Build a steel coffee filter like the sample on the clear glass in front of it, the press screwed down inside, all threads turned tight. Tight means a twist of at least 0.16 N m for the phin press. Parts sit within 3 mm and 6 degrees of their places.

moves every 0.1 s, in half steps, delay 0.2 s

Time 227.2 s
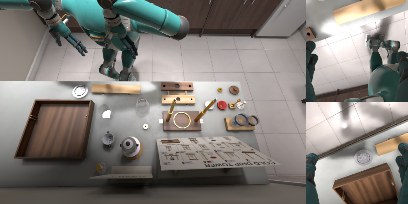C565 R398646395501600500593499464126t500425646i512574647m488574647e328600419 L463634381500600500407500536126t500575645i512426647m488426647e529611390

hold
E510499
E534497
E562495
E578493
E571494
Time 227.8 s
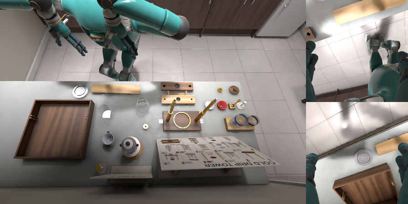C565 R398646395501600500593499464126t500425646i512574647m488574647e328600419 L463634381500600500407500536126t500575645i512426647m488426647e529611390

hold
hold
hold
hold
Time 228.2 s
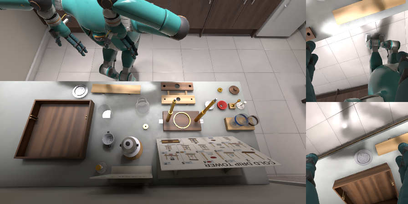C565 R398646395501600500593499464126t500425646i512574647m488574647e328600419 L463634381500600500407500536126t500575645i512426647m488426647e529611390

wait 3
R500498500 L500498500
R500486500e502518484 L500486502e500488500
R501466502498500500500e506524475 L501466502e501470502
R500452500e509510478 L500454500498500500500e501456504
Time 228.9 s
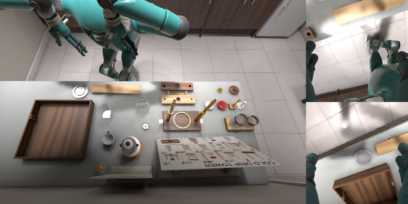C565 R398646395501600500593499464126t500425646i512574647m488574647e328600419 L463634381500600500407500536126t500575645i512426647m488426647e528611390

R500448500500500502500e514496485 L500448500e499452504
R500450500e515490489 L500450502e499454504
R500462500e512492493 L500460500e499460504
R499478498e507500496 L499476498502500500500e503468505
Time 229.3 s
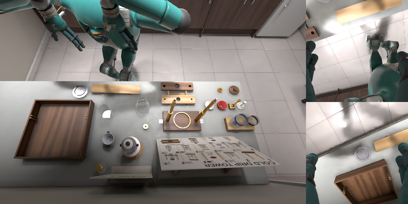C565 R399636395501600499593499464126t500425646i512574647m488574647e330603415 L463624381500600499407500536126t500575645i512426647m488426647e528603391

R499496498502500499500e506514493 L499494496
Re503514495
hold
hold
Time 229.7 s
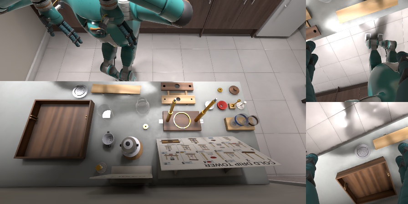C565 R398631395501600500593499464126t500425646i512574647m488574647e332603413 L463618381499600500407499536126t500575645i512426647m488426647e528596392

hold
R501520488500506500500t500506500i500494500m500494500e495490505
R501544471500512502500t500512500i500488500m500488500e488482509 L500500500
R499562459500518502500e489480510
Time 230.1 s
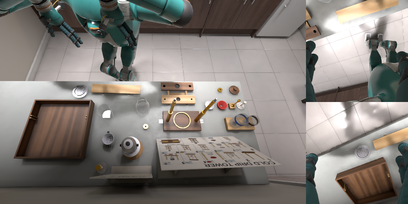C565 R398631395501600501593499464126t500425646i512574647m488574647e332604413 L463619381499600500407499536126t500575645i512426647m488426647e529596392

R499572451500522500500t500510499i500491499m500491499e493494504
R499580444498522500500t500504502i500497501m500497501e504520493
R497586442498520500500t500497500i500498500m500498500e508540485
R499586442498520500500t500499500i500499500m500499500e512542484
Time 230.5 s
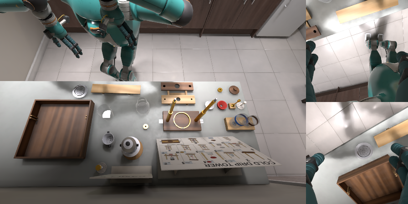C565 R399643387500600501588500453107t500437646i512561647m488561647e331601414 L463618381499600500407499536126t500575645i512426647m488426647e529596392

R499584444500522500500t500501498i500498499m500498499
R499574451498520500500t500503500i500499500m500499500
R499564459498518501500t500514501i500490501m500490501
R501546469498514501500t500502500i500501500m500501500
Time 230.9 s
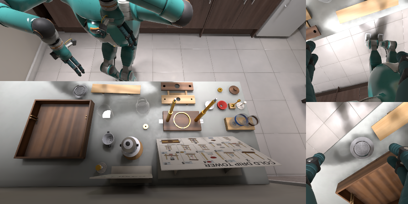C565 R398660375500600500581500441105t500437646i512559647m488559647e333610411 L463619381499600500407500536126t500575645i512426647m488426647e529596392

R501530480500510500500t500506500i500495500m500495500
R500514490t500495499i500504499m500504499
R499504498
hold
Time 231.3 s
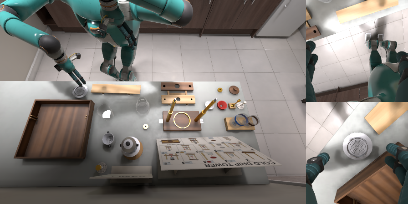C565 R398673367499600500572501431094t500444646i512556647m488556647e336616409 L463619381499600500407499536126t500575645i512426647m488426647e529596392

Ri500502500m500502500
R500504500
R493524494498504500500i500501500m500501500
R486548489498506500500
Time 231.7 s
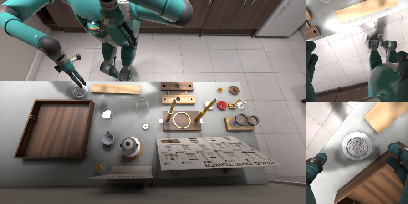C565 R398674367500600500572500431099t500441646i512558647m488558647e336617409 L463619381499600500407499536126t500575645i512426647m488426647e529596392

R479564483498508500500
R479568483499510498500
R485556486499508498500
R488536491498506500500e496514501
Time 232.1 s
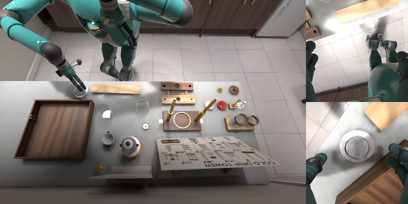C565 R395683364500600499569500428100t500441646i512558647m488558647e335622409 L463619381499600500407499536126t500575645i512426647m488426647e529596392

R495518497e498502501
hold
R500500500
hold
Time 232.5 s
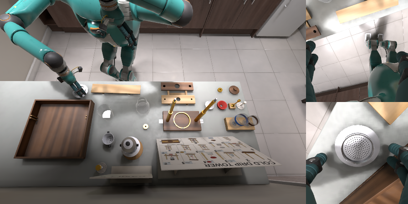C565 R393691362501600499566498425100t500441646i512558647m488558647e334626410 L463619381499600500407499536126t500575645i512426647m488426647e529596392

R500504500
R500522500
R498542500
R498542500
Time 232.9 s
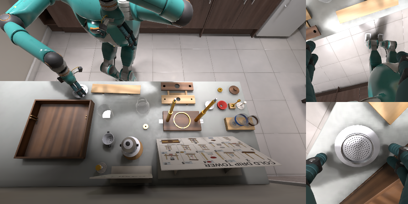C565 R393692362501600498566498425100t500441646i512558647m488558647e334626410 L463619381499600500407499536126t500575645i512426647m488426647e529596392

R500528498
hold
R500502500
hold
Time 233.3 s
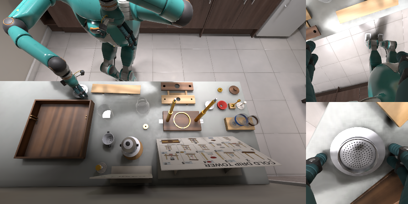C565 R392699362501600498566498425100t500441646i512558647m488558647e334631410 L463619381499600500407499536126t500575645i512426647m488426647e529596392

hold
R500502500
R500504500
R500500500
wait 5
Rt500501500i500499500m500499500
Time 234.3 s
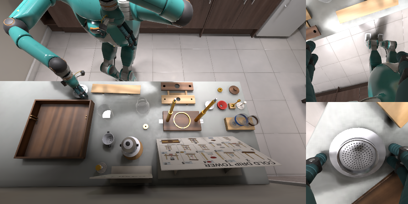C565 R393700362501600498566498425100t500441645i512558647m488558647e334631410 L463619381499600500407499536126t500575645i512426647m488426647e529596392

R500502500t500503500i500498500m500498500
R500504500t500507501i500495501m500495501
Rt500510501i500493501m500493501
R500504500500500498500t500511501i500493501m500493501
hold
Rt500508500i500495500m500496500
Rt500508500i500495500m500495500
Ri500495500
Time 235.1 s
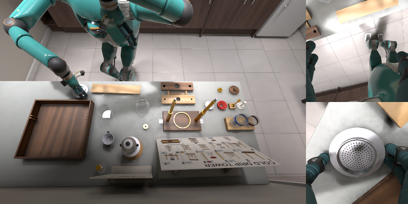C565 R393700362501600499566498425088t500447646i512552647m488552647e334631410 L463619381499600500407499536126t500575645i512426647m488426647e529596392

Rt500508500i500494500m500493500
Rt500509500
R500502500m500493500
R500490500t500508500
R500474502t500507500i500495500m500494500
R496450509500502500500
R489438520500508500500t500506500i500496500
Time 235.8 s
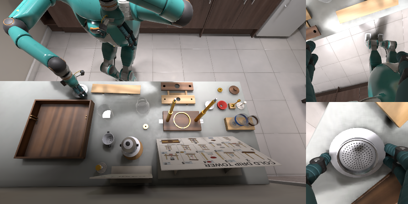C565 R393698362501600499566498425086t500448646i512551647m488551647e334631410 L463619381499600500407499536126t500575645i512426647m488426647e529596392

R477438546500522500500m500495500
R464442574500534500500
R455444588502542500500e429460541
R453446594502544500500e432458546
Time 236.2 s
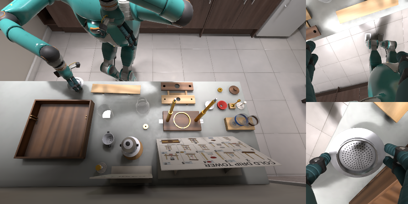C565 R389686369501600498557498418086t500448646i512551647m488551647e328625412 L463619381499600500407499536126t500575645i512426647m488426647e529596392

R453446594502542500500e435460550
R453446594502540500500
R457448588502540500500
R461456577504538501500
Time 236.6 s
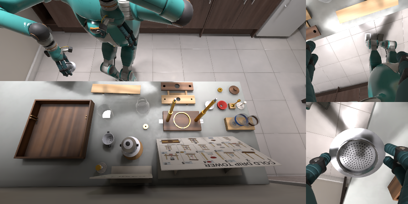C565 R379674389501600499528498404086t500448646i512551647m488552647e313616422 L463619381499600500407499536126t500575645i512426647m488426647e529596392

R472466557504528501500
R483478537502518500500
R492490519
R497498505502504500500
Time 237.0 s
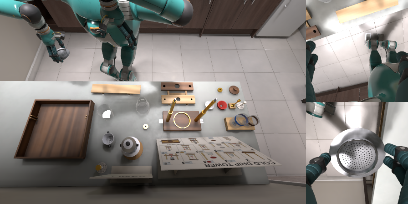C565 R372665404500600500505500400086t500448646i512551647m488552647e303610433 L463619381499600500407499536126t500575645i512426647m488426647e529596392

hold
hold
hold
B501502501
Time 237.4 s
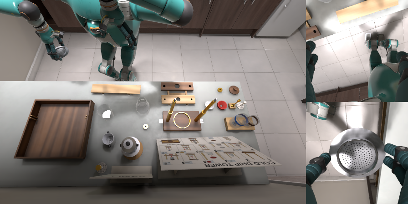C565 R371664406500600500502500400086t500448646i512551647m488552647e302609435 L463619381499600500407499536126t500575645i512426647m488426647e529596392

B503505503
B506510505
B508514507
B510517509
B512520511
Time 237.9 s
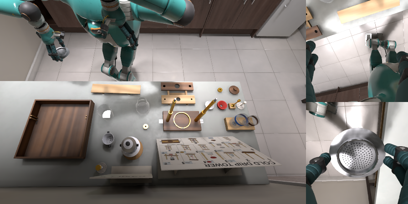C565 R372664404500600500502500400086t500448646i512551647m488552647e304609432 L464618380499600500407500536126t500575645i512426647m488426647e531596391

B514524512
B516527514
B517530516
B519532517
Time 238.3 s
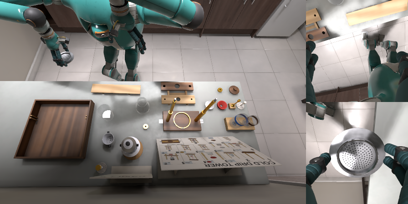C565 R382664394500600500506500400086t500448646i512551647m488552647e312609420 L475618373499600500405500533126t500575645i512426647m488426647e540596386

B520534517
B521536518
B521538520
B522538520
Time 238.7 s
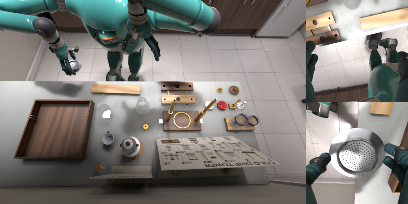C565 R396664380500600500511500401086t500448646i512551647m488552647e325609402 L490619363499600500404500528126t500575645i512426647m488426647e555596380

B522539520
B522539520
B522539520
B522538520
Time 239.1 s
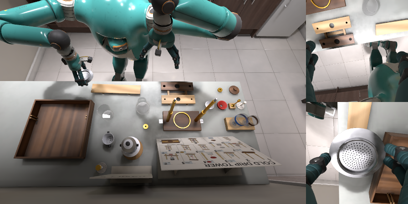C565 R415664363500600500517500401086t500448646i512551647m488552647e342609381 L510619352499600500402499522126t500575645i512426647m488426647e573596373

B521536519
B520535518
B519533518
B518531517
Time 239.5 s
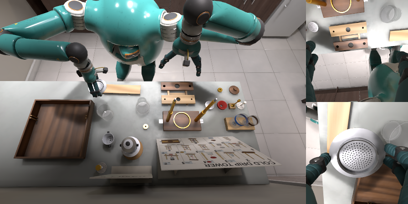C565 R434664348500600500523501403086t500448646i512551647m488552647e361609362 L530619343499600500401499516126t500575645i512426647m488426647e592596367

B517529515
B515526513
B513522511
B511519510
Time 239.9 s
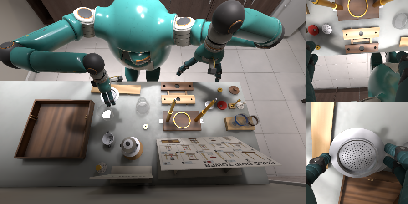C565 R451664336500600500527501404086t500448646i512551647m488552647e377609346 L547619336499600500401499511126t500575645i512426647m488426647e607596364

B509516508
B507512506
B505508504
hold
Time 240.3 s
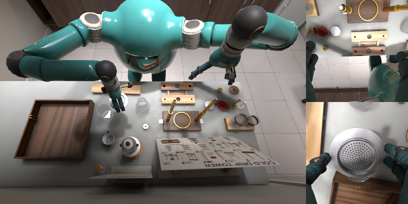C565 R462664330500600500530501405086t500448646i512551647m488552647e388609337 L558619332499600500400499508126t500575645i512426647m488426647e617596362

hold
hold
hold
hold
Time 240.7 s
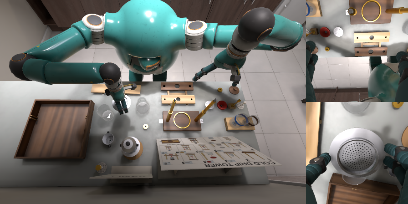C565 R465664328500600500531501405086t500448646i512551647m488552647e390609335 L560619331499600500400499507126t500575645i512426647m488426647e620596361

hold
hold
R499502497500502500500
R502516485500518500500
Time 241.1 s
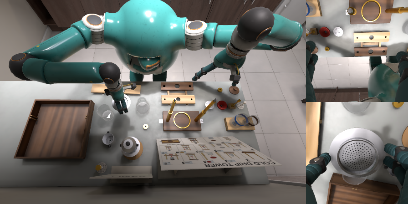C565 R465664328500600500531500405086t500448646i512551647m488552647e390609335 L560619331499600500400499507126t500575645i512426647m488426647e620596361

R504532474498534499500
R502532473498534499500
R500524479500526500500
R502512489500514500500
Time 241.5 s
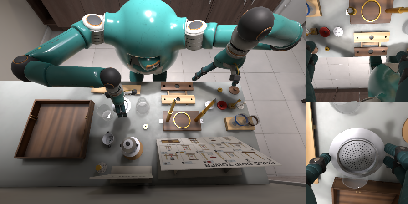C565 R465669324500600500515500401086t500448646i512551647m488552647e390611334 L560619331499600500400499507126t500575645i512426647m488426647e620596361

hold
R500500500
hold
E499500
E484500
